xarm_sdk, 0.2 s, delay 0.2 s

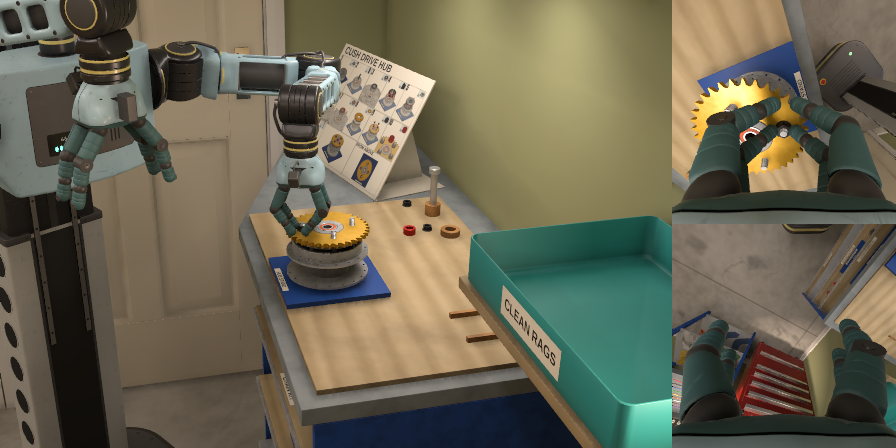R 560 -192 372, 0 0 -100, 0 100 0, 112, tips 19 -66 131, 19 66 131, -19 66 131, -19 -66 131. L 433 229 134, 4 -5 -100, -77 -64 0, 8, tips 18 13 129, 19 -11 127, -19 -15 130, -19 14 130. Base. Camera 1507 -717 785, -66 63 -41, 69 72 0
right.set_servo_cartesian([560.3, -192.2, 371.8, -180.0, -0.1, -180.0])
right.set_gripper_position(850)
right.move_thumb(18.6, -65.9, 131.2)
right.move_index(18.6, 65.7, 131.2)
right.move_middle(-18.6, 65.7, 131.2)
right.move_ring(-18.6, -65.7, 131.2)
left.set_servo_cartesian([433.3, 229.2, 134.4, 179.8, -3.7, -50.5])
left.set_gripper_position(61)
left.move_thumb(18.3, 13.4, 128.6)
left.move_index(18.6, -10.8, 127.3)
left.move_middle(-18.6, -14.5, 130.1)
left.move_ring(-18.6, 13.8, 130.2)
base.move(0.0, 0.0, 0.0)

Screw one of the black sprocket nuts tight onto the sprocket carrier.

right.set_servo_cartesian([560.4, -192.0, 371.8, -179.9, -0.1, -180.0])
left.set_servo_cartesian([430.6, 227.6, 132.6, 179.8, -3.8, -61.8])
left.set_gripper_position(0)
left.move_thumb(18.2, -5.1, 118.3)
left.move_index(18.6, 15.6, 110.7)
left.move_middle(-18.6, 21.4, 107.8)
left.move_ring(-18.6, -22.2, 106.9)
base.move(0.1, -0.1, 0.0)
